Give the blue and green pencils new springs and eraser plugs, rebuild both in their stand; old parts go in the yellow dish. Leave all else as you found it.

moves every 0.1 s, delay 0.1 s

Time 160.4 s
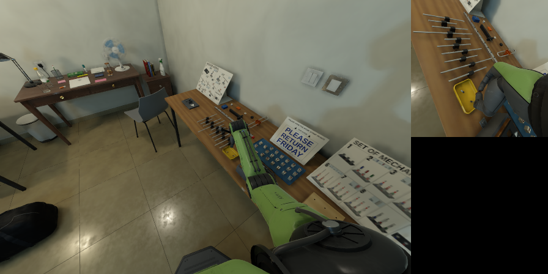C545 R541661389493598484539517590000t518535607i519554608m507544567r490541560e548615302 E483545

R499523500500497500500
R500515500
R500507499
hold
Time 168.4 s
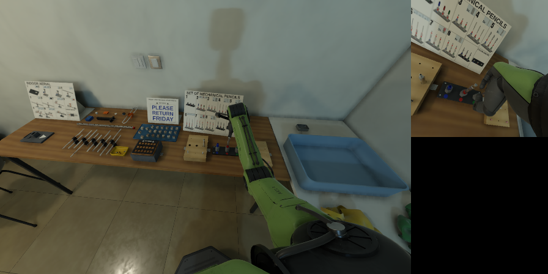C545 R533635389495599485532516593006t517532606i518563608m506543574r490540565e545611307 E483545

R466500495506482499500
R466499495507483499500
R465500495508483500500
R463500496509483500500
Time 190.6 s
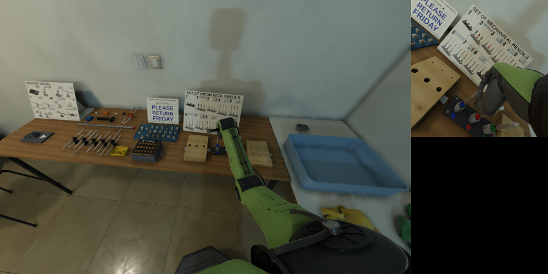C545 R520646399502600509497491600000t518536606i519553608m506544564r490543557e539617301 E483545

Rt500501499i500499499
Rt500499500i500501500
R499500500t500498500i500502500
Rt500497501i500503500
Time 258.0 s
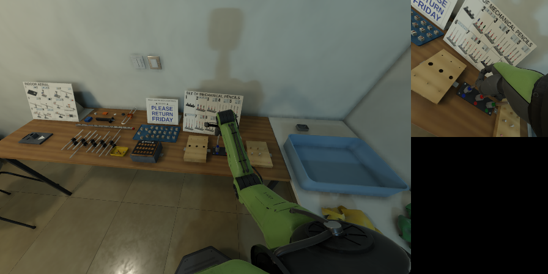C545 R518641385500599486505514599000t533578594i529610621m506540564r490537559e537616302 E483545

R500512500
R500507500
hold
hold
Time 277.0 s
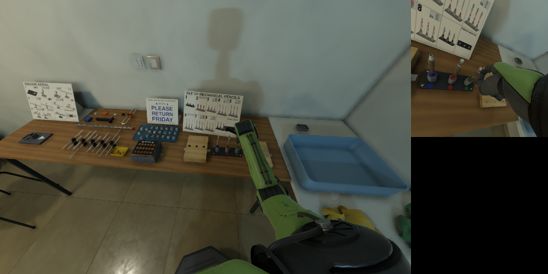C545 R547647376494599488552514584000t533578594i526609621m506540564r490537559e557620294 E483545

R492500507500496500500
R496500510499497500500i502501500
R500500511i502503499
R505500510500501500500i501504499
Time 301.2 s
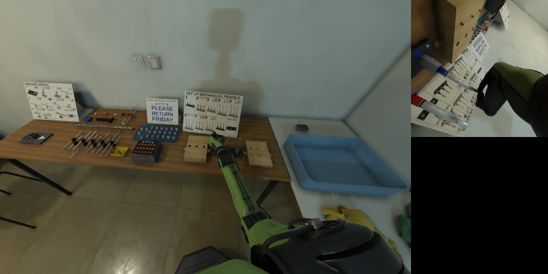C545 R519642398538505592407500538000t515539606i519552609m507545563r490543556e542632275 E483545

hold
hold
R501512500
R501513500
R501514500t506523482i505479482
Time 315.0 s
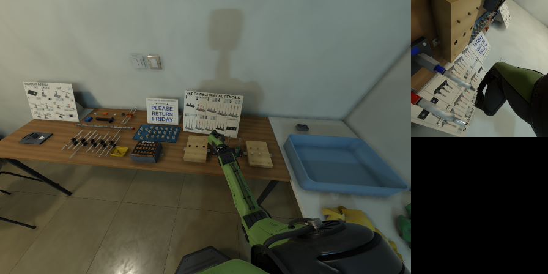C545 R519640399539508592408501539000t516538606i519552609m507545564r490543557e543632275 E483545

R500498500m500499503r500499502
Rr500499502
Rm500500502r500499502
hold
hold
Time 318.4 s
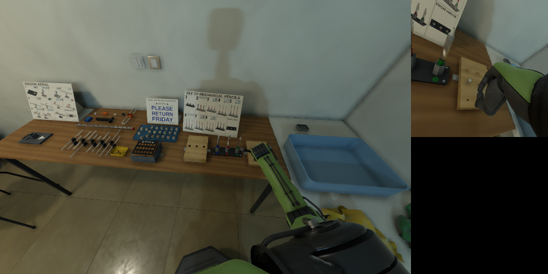C545 R576667371505600506554492583000t516537607i519553609m507544568r490541560e577621276 E483545

R509519496
R504513498500498500500
R501507499
hold
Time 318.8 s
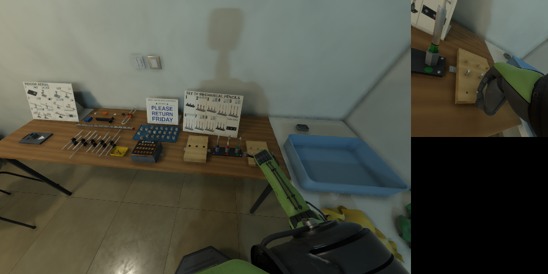C545 R579674369505600507554492584000t516537607i519553609m507544568r490541560e579622273 E483545

hold
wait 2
R500502501500499500500
R500504501
R500505501500499500500
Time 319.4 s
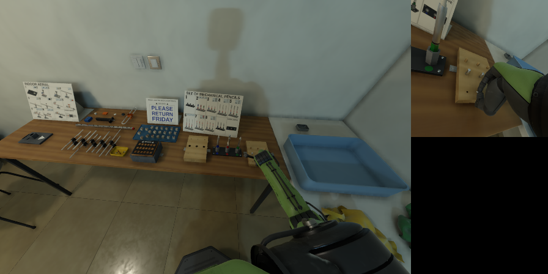C545 R579675370505600507554491584000t516537607i519553609m507544568r490541560e579622272 E483545

R500504500
R499504500500499500500
R499503499500499500500
R500501500
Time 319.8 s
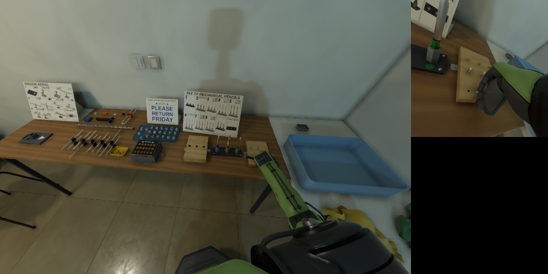C545 R579677370505600507552492585000t516537607i519553609m507544568r490541560e578622272 E483545

Rt501503499
R500500500t500501500i500499500
Rt500499500i500501500
Rt500498500i500502500
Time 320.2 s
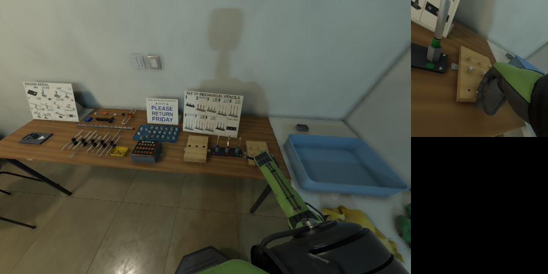C545 R579677370505600507552492585000t516537607i519553609m507544568r490541560e578622272 E483545

Rt500496500i500504500
Rt500494500i499509500m500500501r500500501
Rt501495500i499508499m500500503r500499503
Rt501498500m500500505r500499504
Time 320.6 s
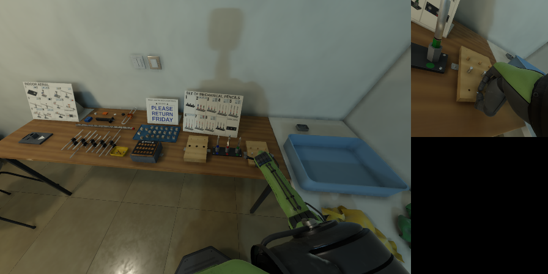C545 R579677370505600507552492585001t516534607i519557609m507544568r490541560e578622272 E483545

Ri499502499r500499504
Rm499500503r500500503
Rt501500500
hold
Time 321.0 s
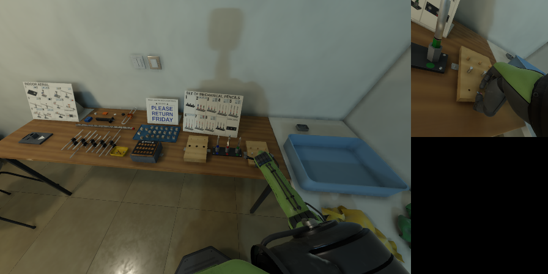C545 R579677370505600507552492585006t517532607i518563608m506544573r490540565e578622272 E483545

Rr500500501
Rm500500501
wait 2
R501499500
R502499500500501500500
R503500500
R503501500500501500500
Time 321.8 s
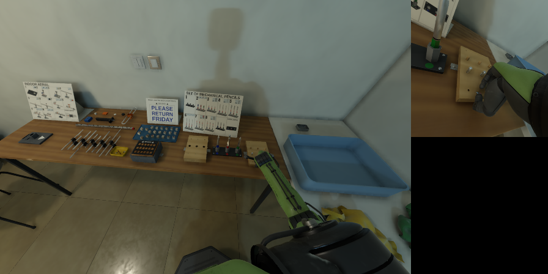C545 R580677370505600507553492585006t518532607i518563608m506544574r490540566e578622272 E483545

R502501500
R501501500
hold
hold
Rt500504500i501496500
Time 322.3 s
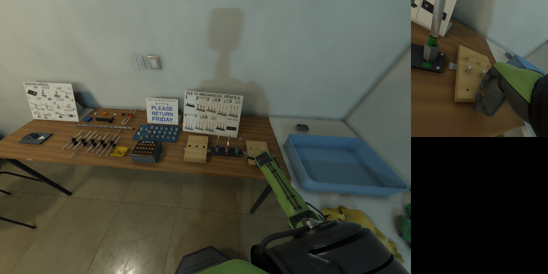C545 R581677370505600507553492584006t518532607i518563608m506544574r490540566e578622273 E483545

Rt500505500i501495500
Ri501495500
Ri500495500
Ri500495500
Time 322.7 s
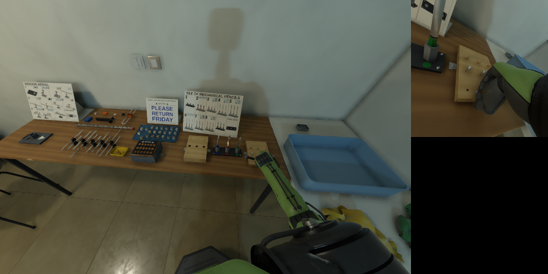C545 R581677370505600507553492584000t518536607i519558608m506544574r490540566e578622272 E483545

Rt500501500i500495500
Rt500502500i501495500
Rt500503500
Rt500500499i500498499
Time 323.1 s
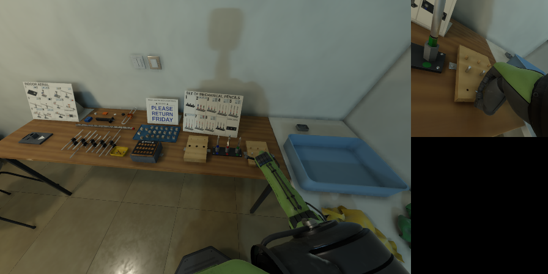C545 R581677370505600507553492584000t518537607i519553609m506544574r490540566e578622273 E483545

Rt500502498i500496497m500500498r500500498
Rt500502497m500500497r500500497
Rt500504498i501495497m500500497
Rm500500497r500500497
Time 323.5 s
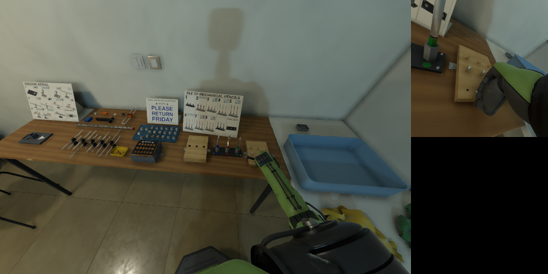C545 R581677370505600507553492584000t518537606i519553608m506544572r490540564e578622272 E483545

Rm500500497r500500497
Rm500500497
Rm500500497r500501497
hold
Rm500500497r500501498
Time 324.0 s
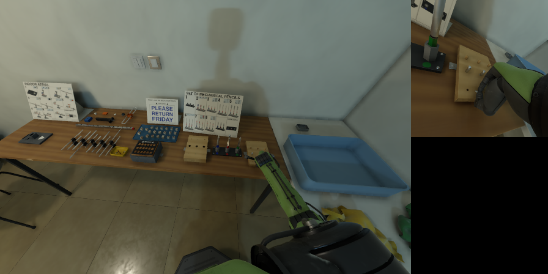C545 R581678370505600507553492584000t518537606i519553609m506544568r490541560e578622272 E483545

hold
Rm500500497r500501498
R500498500
R500496500
R500494500500501500500
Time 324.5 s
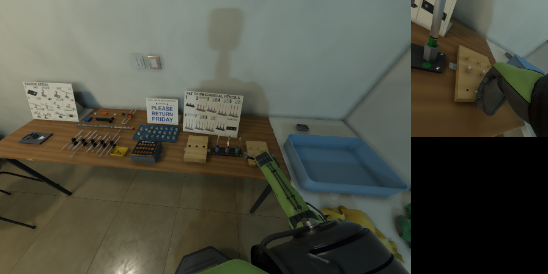C545 R581677370505600507553491584000t518537606i519553609m506544564r490542557e579622272 E483545

R500493499500502500500
R500490500500503500500
R500490500500503500500
R500493500
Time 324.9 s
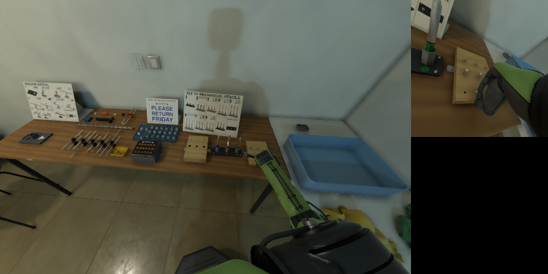C545 R581673370505600507556491582000t518537606i519553609m506544564r490542557e579621273 E483545

hold
hold
hold
R497492501500501500500t501510495i502490493m500500502r500500501
R494483502500502500500t502517490i504483487
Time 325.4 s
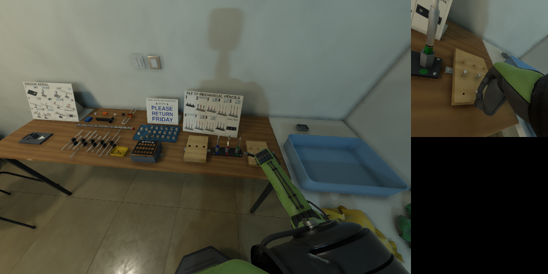C545 R581672370505600507557491582000t518537606i519553609m506544564r490542557e580621273 E483545

R486475507499498498500t503523484i505478481m500501500
R478471511497492496500t503523484r500500499
R474472513495483492500m500501498r500501498
R476477513494476488500m500500498
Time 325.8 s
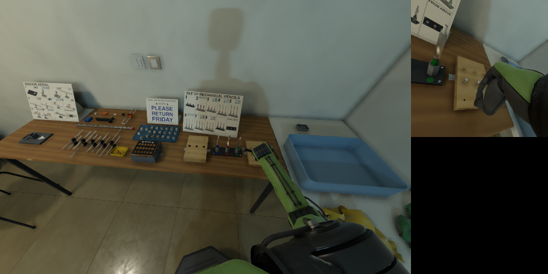C545 R575663372507600506553491584000t518538606i519552608m506545565r490542558e578621276 E483545

R479481512494473485500
R481484511495472484500
R483485510497472484500
R483487508499472483500
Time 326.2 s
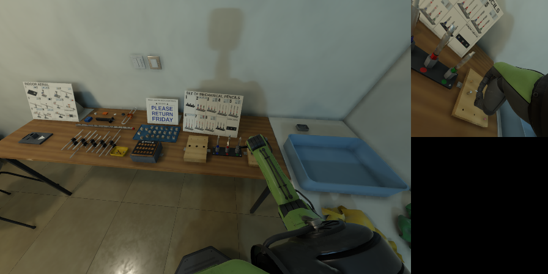C545 R567654377526597504517492598000t518538606i519552608m506545563r490543556e572621282 E483545

R484487508500472483500
R483488507502473482500
R483488507504473482500
R483488506506474482500
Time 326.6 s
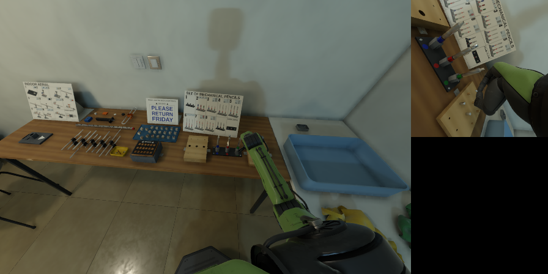C545 R561648381545587518475493597000t518538606i519552608m506545563r490543556e569623282 E483545

R482488506508475482500
R481488505510475481500
R480489506512476481500
R478491506514477482500
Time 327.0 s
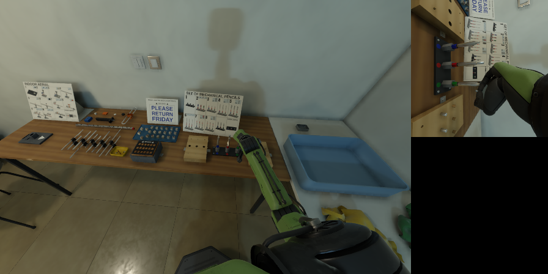C545 R554642385555569546440495580000t518538606i519552608m506545563r490543556e567625278 E483545

R476494507516478483500
R473497507519480483500
R469499510521481484500
R464501511522484485500
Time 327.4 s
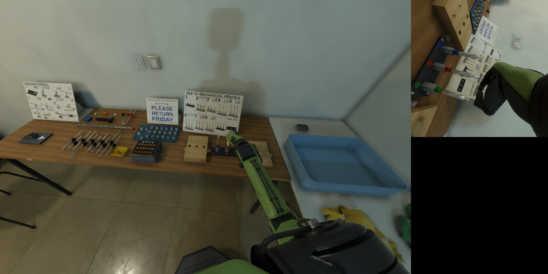C545 R544638389550541576417498556000t518538606i519552608m506545563r490543556e564628272 E483545

R460501513519489488500
R460501514514493492500
R464502513508496496500
R472504510503498498500
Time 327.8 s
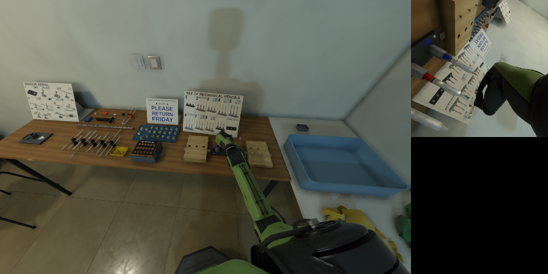C545 R528637396540510591408501540000t518538606i519552608m506545563r490543556e551632272 E483545

R482505506
R490506503
hold
R498502500
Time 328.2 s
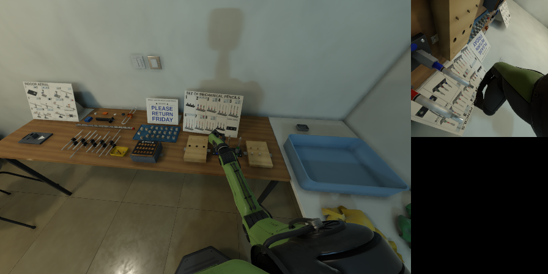C545 R519639399539507592408501539000t518538606i519552608m506545563r490543556e543631275 E483545

hold
hold
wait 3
R500500500499500500500
Ri505478480
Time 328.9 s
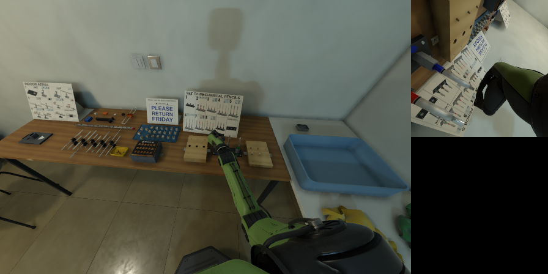C545 R519640399539507592408501539000t518538606i519552608m506545563r490543556e543631275 E483545

R500501500
hold
R500502500
R500502500
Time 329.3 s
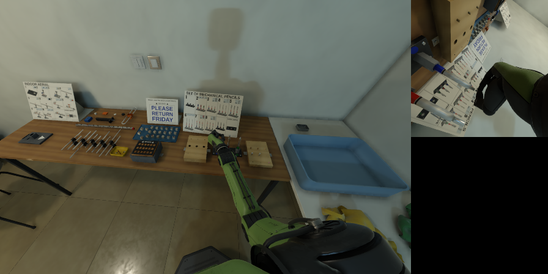C545 R519640399539508592408501539000t518538606i519552608m506545563r490543556e542631275 E483545

hold
R500501500
R500502500
R500502500
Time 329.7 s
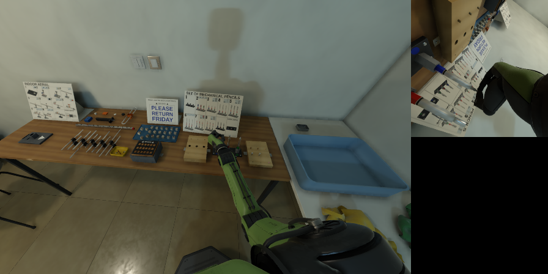C545 R519641399539508592408501539000t518538606i519552608m506545563r490543556e542631275 E483545

R500503500
R500503500499500500500
R500504500
R501505500
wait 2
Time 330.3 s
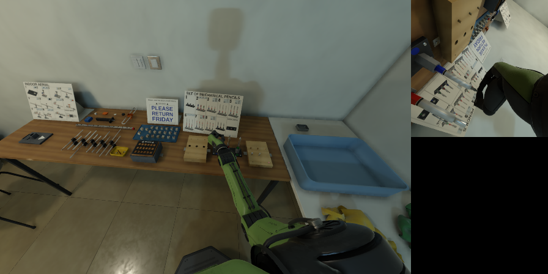C545 R519641399539508592408501539000t518538606i519552608m506545563r490543556e542631276 E483545

hold
R500506500
R500507500
R501508500
R501508500
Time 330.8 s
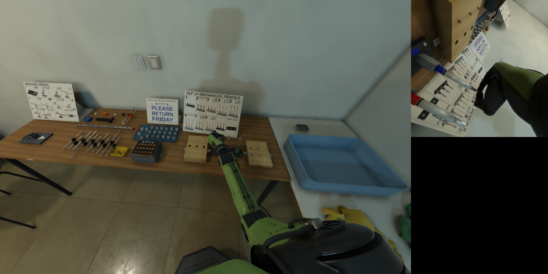C545 R519641399539507592408501539000t517538606i519552608m506545563r490543556e542631276 E483545

R501509500
R501508500
R501508500
hold
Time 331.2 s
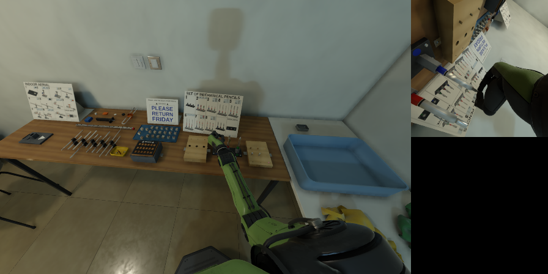C545 R519642399539507592408501539000t517538606i519552608m506545563r490543556e542631276 E483545

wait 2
R501509501
R501510500
hold
R502510500
hold
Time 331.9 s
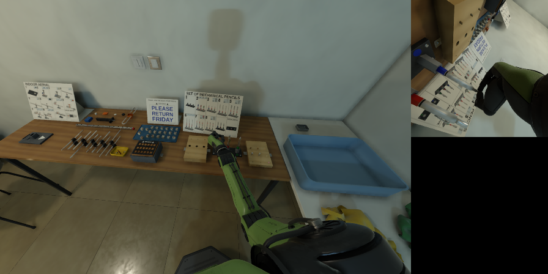C545 R519642399538507592408501539000t517538606i519552608m506545563r490543556e542631276 E483545

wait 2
R501510501
R501511501
R501512500
hold
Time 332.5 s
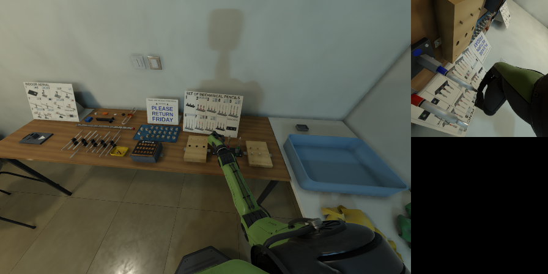C545 R519642400539507592408501539000t517538606i519552608m506545563r490543556e542631277 E483545

hold
hold
hold
hold
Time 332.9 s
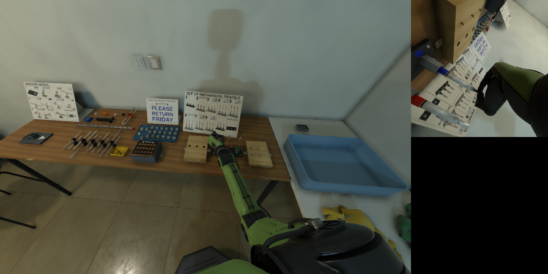C545 R519643399538507592408501539000t516538606i519552608m506545563r490543556e542631276 E483545

hold
hold
Rt507522484
hold
